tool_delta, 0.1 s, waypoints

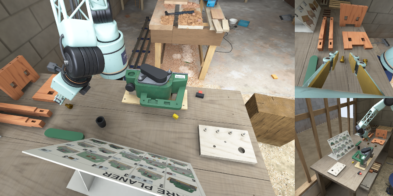R -404 478 420, -64 72 26, 36 -1 93, 44. Camera 582, -3 77 64, 100 4 0

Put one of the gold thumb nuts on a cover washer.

R486498517501503501500
